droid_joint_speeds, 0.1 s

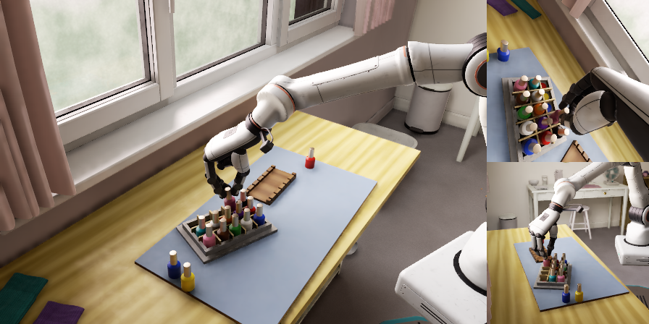R joints -39 20 95 -10 38 -17, 561 429 107, 0 -11 -99, 70 71 -8, 3, tips 21 53 176, 34 81 178, 9 74 177, -14 61 79, -31 59 72. Torso joints 345. Camera -210 923 782, 69 -48 -54, -55 -83 3

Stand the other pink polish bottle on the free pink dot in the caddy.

[0.08, -0.09, 0.20, 0.40, -0.24, -0.24, 1.00, 0.006, 0.021, -0.008, 0.000, 0.000, 0.000, -0.008, -0.009, 0.000, 0.000, 0.000, 0.000, 0.000, 0.000, 0.000, 0.000]
